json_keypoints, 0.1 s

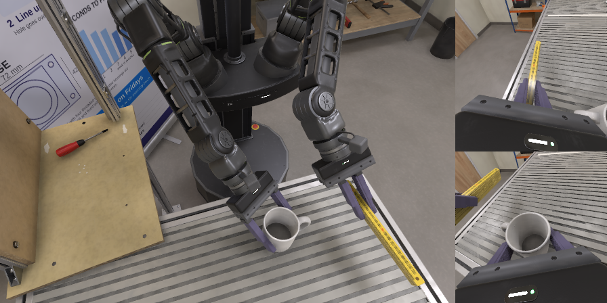R 696 -97 949, 64 40 -66, 53 -85 0, 78. L 718 83 1007, 70 28 -66, 11 -95 -28, 17. Camera 873 -242 1581, -57 11 -82, 27 96 -5
{"right": {"points": [619.3, -144.5, 1027.6, 670.3, -55.2, 948.8, 722.1, -138.2, 949.0]}, "left": {"points": [633.8, 50.1, 1086.1, 719.7, 65.8, 1001.8, 715.6, 100.7, 1012.1]}}

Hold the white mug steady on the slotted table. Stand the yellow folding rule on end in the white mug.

{"right": {"points": [619.3, -144.3, 1027.4, 674.2, -61.3, 948.6, 718.0, -131.5, 948.8]}, "left": {"points": [631.3, 48.2, 1110.3, 715.3, 67.1, 1026.0, 717.6, 85.1, 1034.8]}}
